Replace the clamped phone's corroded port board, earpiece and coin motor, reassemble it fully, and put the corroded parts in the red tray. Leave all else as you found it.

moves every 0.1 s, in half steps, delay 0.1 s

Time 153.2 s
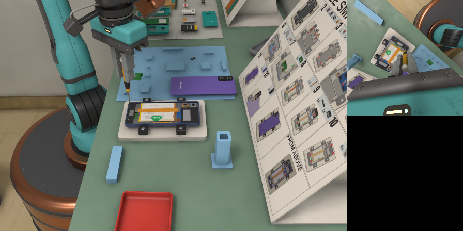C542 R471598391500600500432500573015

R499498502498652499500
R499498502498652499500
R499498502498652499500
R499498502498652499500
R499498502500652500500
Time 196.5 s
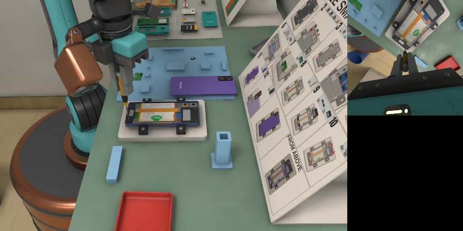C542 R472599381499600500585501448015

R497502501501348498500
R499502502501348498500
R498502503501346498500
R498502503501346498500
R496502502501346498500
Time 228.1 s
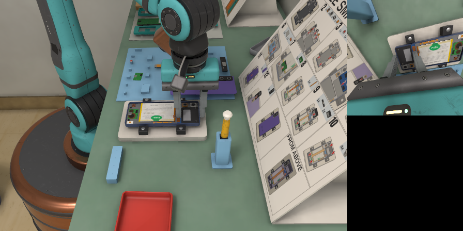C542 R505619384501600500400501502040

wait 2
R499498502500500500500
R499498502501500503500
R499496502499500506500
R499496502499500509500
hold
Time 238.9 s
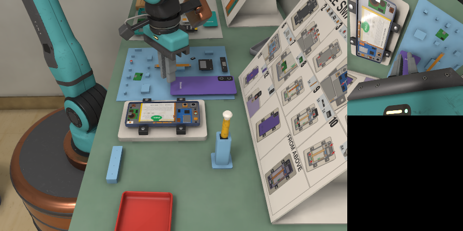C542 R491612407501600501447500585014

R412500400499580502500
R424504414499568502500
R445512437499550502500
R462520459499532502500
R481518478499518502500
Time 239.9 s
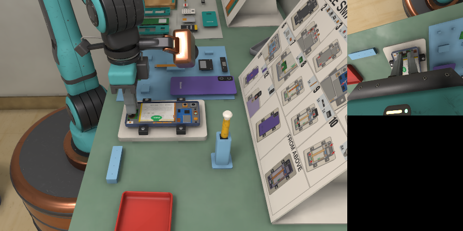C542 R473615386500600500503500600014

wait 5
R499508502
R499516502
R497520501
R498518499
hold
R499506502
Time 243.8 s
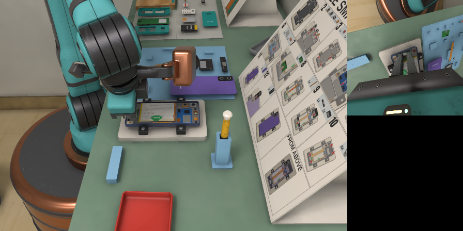C542 R473617385501591542502458591011

R499498494549500498500
R498498496548500499500
R498500496543500499500
R499500497529500499500
hold
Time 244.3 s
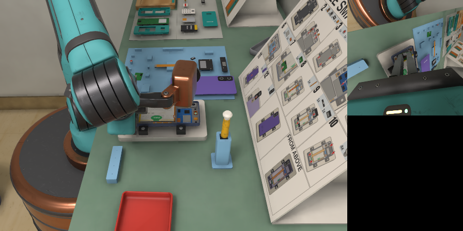C542 R473616385502572570502430572011

hold
hold
hold
R499504502490500501500
R499506502481500500500
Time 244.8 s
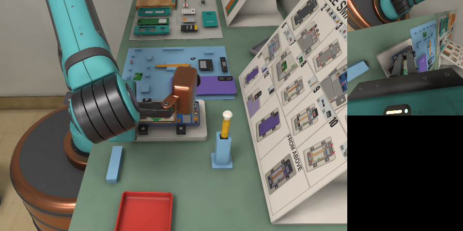C542 R473616384502567575502425566011

R500506504474500500500
R500508504471500501500
R498506503478500501500
R499506502486500500503
R498504503
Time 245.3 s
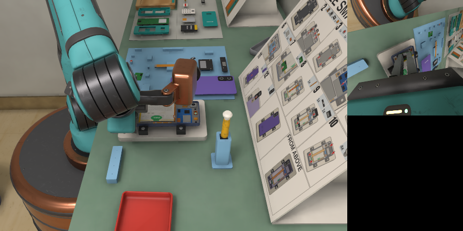C542 R473616385502576564502436576011

R500504504
hold
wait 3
R498496503
R498488503496500500500
R500486504484500499500
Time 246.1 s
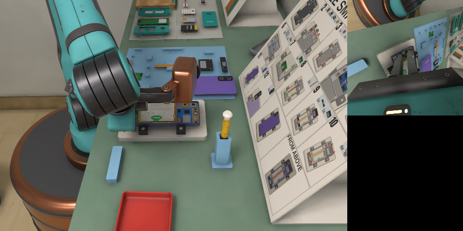C542 R473616385502577563502437577013

R499488506471500501500
R500490507460500501500
R500494507454500502500
R499496506451500500500
R500496507451500500500
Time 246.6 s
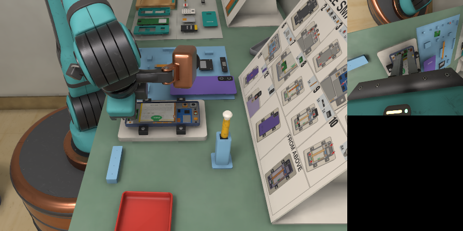C542 R473615386501589546502454589014

R497498508451500500500
R500496507451500500500
R500496507451500500500
R500496507452500501531
R499496506464500501500
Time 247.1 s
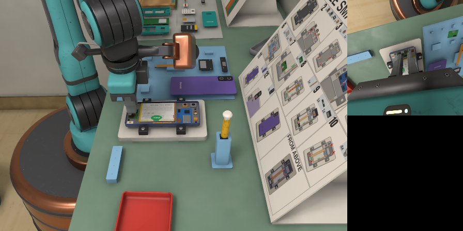C542 R473615387501599516502484599014

hold
hold
hold
hold
R497498501
hold
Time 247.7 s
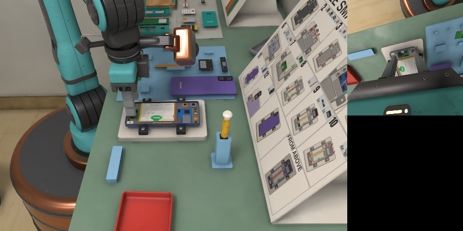C542 R473614387500600503503497600045

hold
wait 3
R498502496496500500469
R498506492493500500500
hold
hold
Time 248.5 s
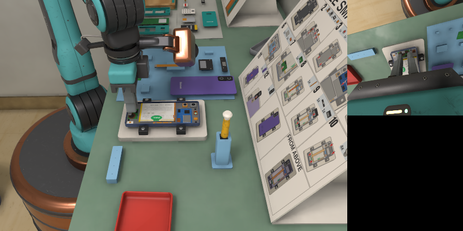C542 R473615387500600501503499600014

hold
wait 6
R499506502
R499516502
R499520502
R498518499
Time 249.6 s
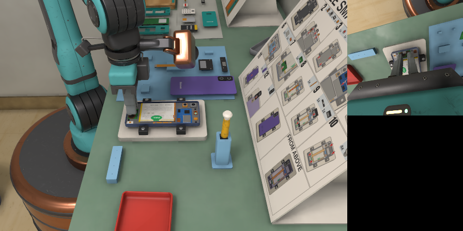C542 R473616386500600500503500600014

R498512499
hold
hold
R499500502500500500497
hold
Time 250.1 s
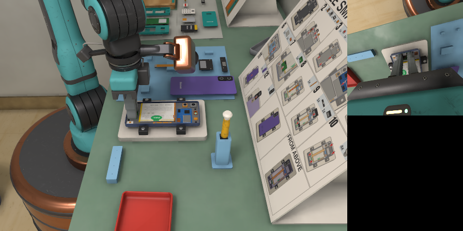C542 R473619386500600500503500600014

hold
R498500499
R498500496
hold
R498500496
hold
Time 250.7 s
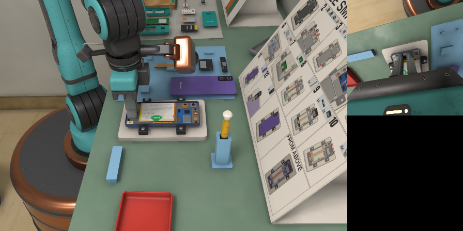C542 R473619386500600501503499600011

hold
R498500496504500500500
R498498496512498500500
R498496496523498498500
R498496496530500498500
R498496496527500498500
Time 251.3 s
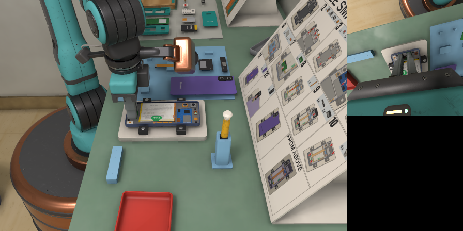C542 R473618386500600508502492600011

hold
hold
R499500497
hold
hold
R499498497513500499500
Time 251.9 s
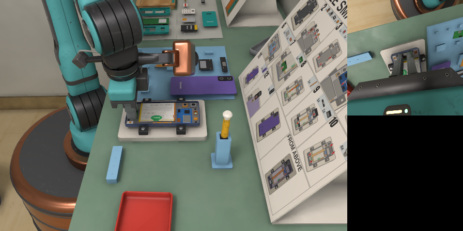C542 R473618386501598518502482598011

R500498496529500499500
R499496494543500499500
R499496494549500500500
R499496494550500499500
R499496494550500499500
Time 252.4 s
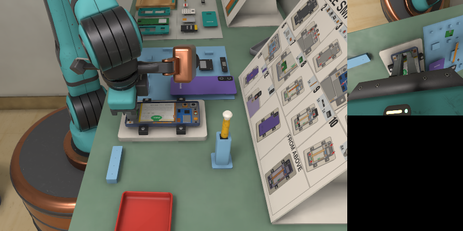C542 R473617386501593536502464593011

R499498494549500498500
R499498494549500498500
R498498496546498498500
R498500496543498499500
R498500496529498499500
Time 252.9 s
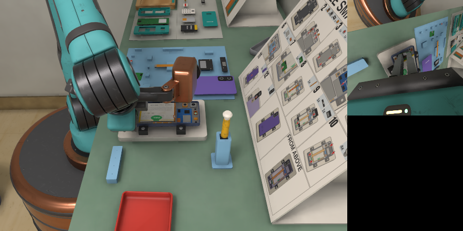C542 R473616385502576565502435576011

hold
R498502499506500499500
hold
hold
hold
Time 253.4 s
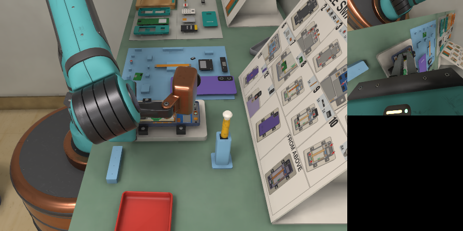C542 R473616384502566575501425566010

R499504502488500500500
R499506502480500502500
R498506503471500501500
R498508503471500501500
R498506503477500500500
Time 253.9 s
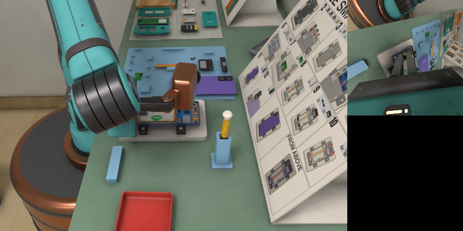C542 R473616385502572569502431572010

R499506502486500500503
R499504502
R499504502
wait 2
R498504503
hold
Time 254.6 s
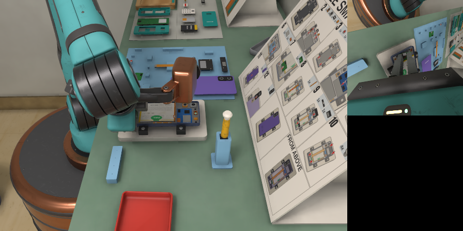C542 R473616385502577563502437577012

R500504504
R499504506
hold
R500504507500500500500
R499504509507500500500
R498502511514500500500
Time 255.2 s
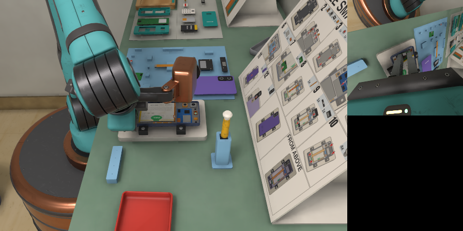C542 R473616385502578563502437577013

R500502512520500498500
R500502512520500498500
hold
R499502509509500501500
hold
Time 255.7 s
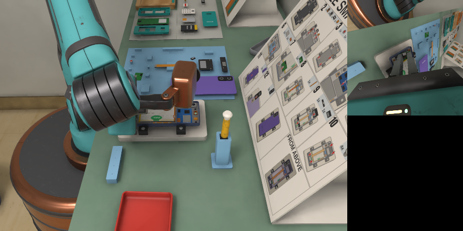C542 R473616386502571571502429571013

hold
hold
R499504513
R500504519
R500504526
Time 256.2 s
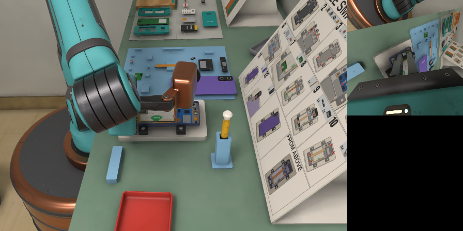C542 R473616387502570572502428570013

R499502528
R500502531
R499502528498500499500
R500504526486500500500
R499504521469500500500
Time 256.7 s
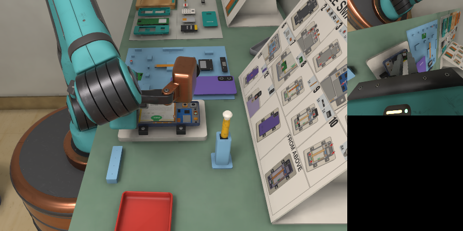C542 R473616391502570571502429570013

R499504516457500501500
R499502513451500500500
R499502509448500500500
R500502507448500500500
R500498504448500500500
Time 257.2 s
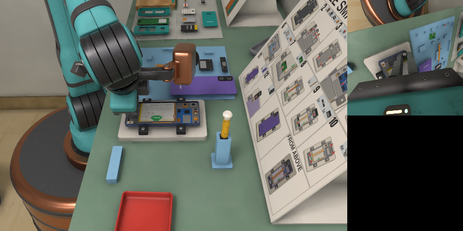C542 R473617393501587550502450587014

R500494504452500501500
R499490502452500501500
R499486502455500500500
R498484499455500500500
R498484499458500499531
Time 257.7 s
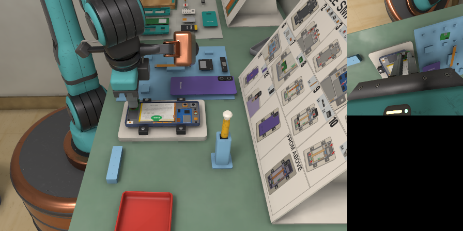C542 R474616394500598520503480598014

R498488499468500499500
hold
hold
hold
R499498502
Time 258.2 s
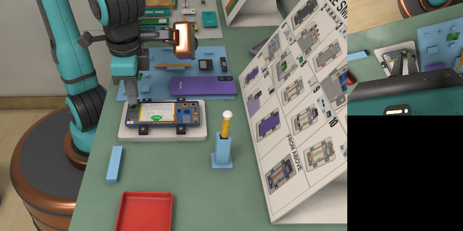C542 R474614393501600504502496600024

hold
hold
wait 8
R497508501500500500497
R497518501
R497524501
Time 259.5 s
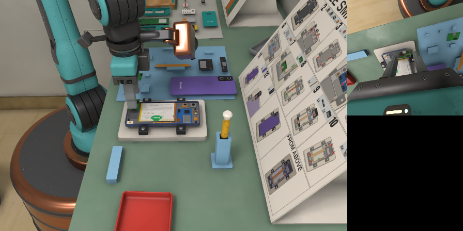C542 R474615393501600504502496600042

R497524501
R498516499
hold
hold
hold
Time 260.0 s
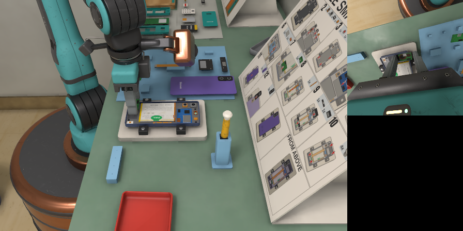C542 R474619393501600504502496600042

R499498502499502502491
hold
hold
R497498501500500500497
hold
hold
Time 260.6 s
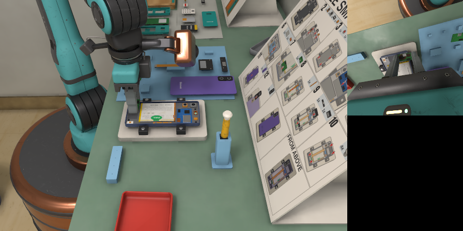C542 R474619393500600503503497600034

R497496501
R499490502
R499480502
R499468502
R497468501
R497476501
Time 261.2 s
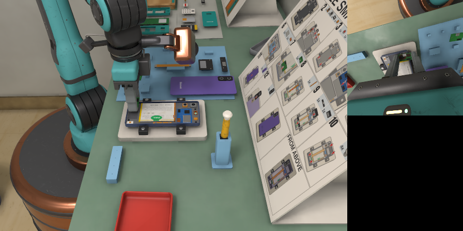C542 R474617393500600503503497600033

hold
hold
hold
hold
R499484502
R499470497
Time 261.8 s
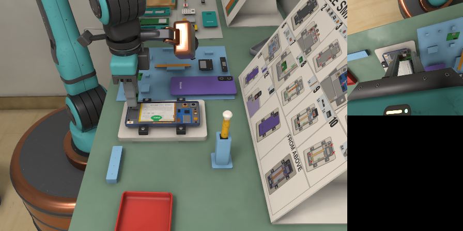C542 R473614393500600503503497600033

R502460478
R508460453
R514472421
R519484394
R522494375497500501500
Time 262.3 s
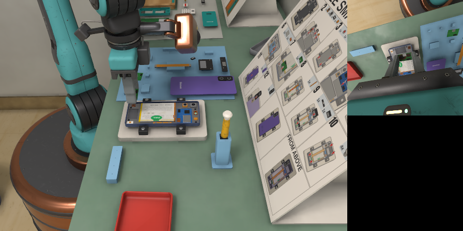C542 R475608388500600503503497600033

R526498365
R525500362
R525498362
R524498359497498501500
R526498361
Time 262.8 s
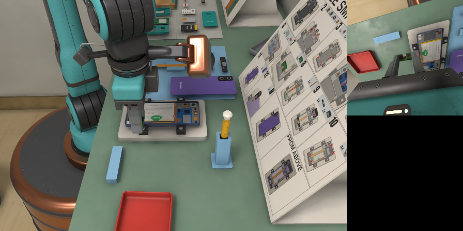C542 R480607363500600503503497600033

R526498361496498500500
R526500361
R525504367
R524510376
R517530405497500501500
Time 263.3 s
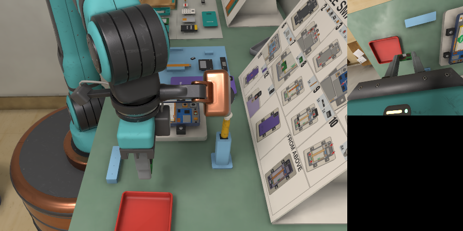C542 R485607336500600502502498600033

R512548436
R505556470
R502548489
R501532498
R500516500498500499500
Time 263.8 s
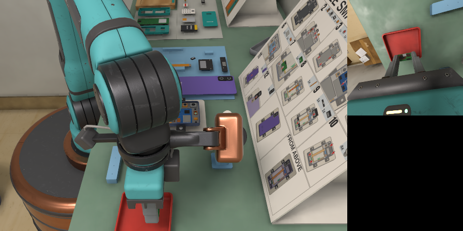C542 R487616323500600501502499600033

hold
R499500502
hold
hold
R500514504
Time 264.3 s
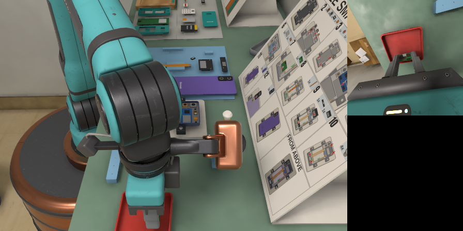C542 R487618322500600500502500600033

R500528504
R498534503
R499530502
hold
R499506502498500499507
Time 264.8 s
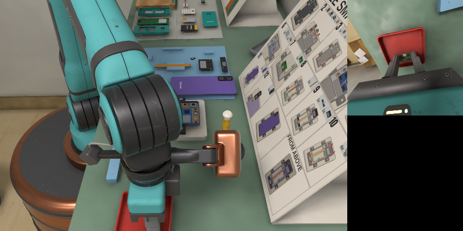C542 R487623322500600500502500600033

hold
hold
R498498503500500500500
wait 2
R501482503
R501464503500498500500
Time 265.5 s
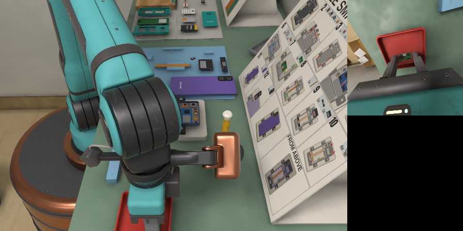C542 R487624322500600500502500600040

R501440503500484500500
R500422507500468500478
R508414529500448500500
R518418558500436500500
R530440592500426500500
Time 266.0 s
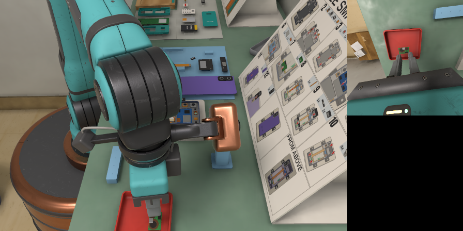C542 R488612324500600500485500599018

R537466618502422501500
R542486633502420501500
R545494639502420501500
R546496642502420501500
R547498643502420501500
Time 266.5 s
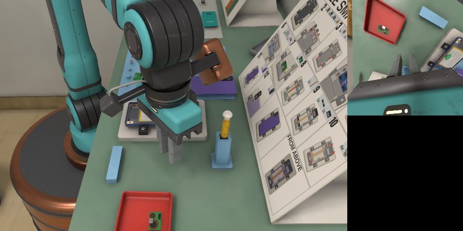C542 R496607346499600500438500578018

R547498643502420501500
R547498643503420499500
R544498641503422499500
R542502633503426499500
R535518609502432501500
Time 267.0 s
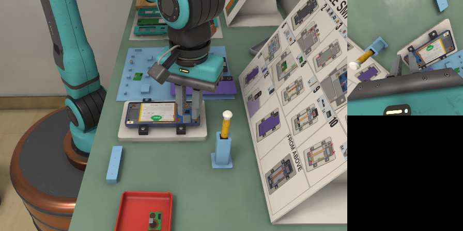C542 R505607373499600500407499536018

R524538581502442501500
R514548549502458501500
R506548525500472500500
R503532511501486498500
hold
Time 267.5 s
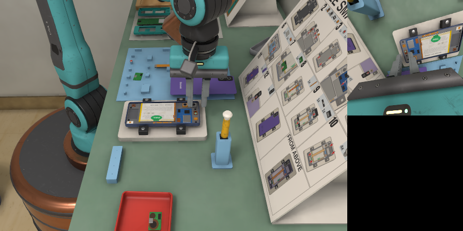C542 R509614386498600500400498504018

hold
hold
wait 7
R498508499
R498516499
R498520499
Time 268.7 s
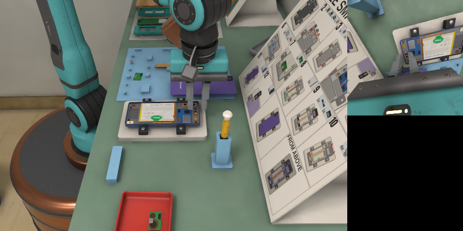C542 R509615386499600500400499502018

R499518502
R502510501
R503504502
R504500500
hold
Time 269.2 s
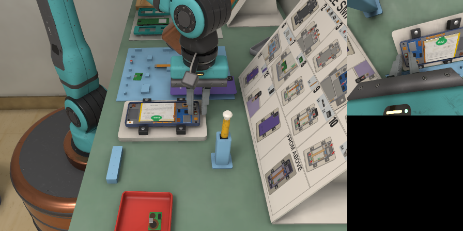C542 R509619386499600500400499502019

hold
hold
hold
R499496502
R501494503
hold
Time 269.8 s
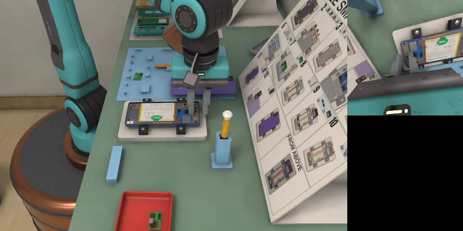C542 R509619386498600500400498502019

R502492501
hold
R503494499
R503494502
R503494502
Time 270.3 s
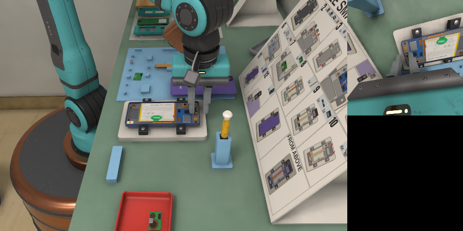C542 R510618386498600500400498502019

R503496502
R503496502
R504498500500500500500
R504498500
R504498500
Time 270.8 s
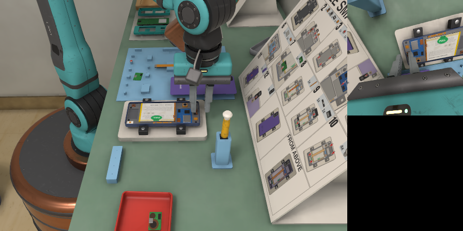C542 R511617386498600500400498502019

R503498502
R503498502
R503498502
R503498502
R502492501
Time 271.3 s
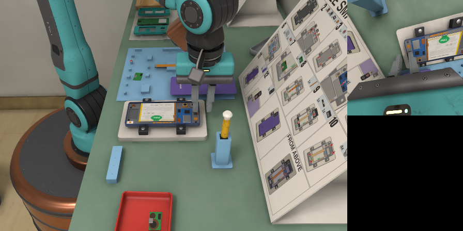C542 R512617386498600500400498502019

R502486501500504500500
R499486502500524500500
R497488501500550500500
R496492500498570499500
R496494500498580499500
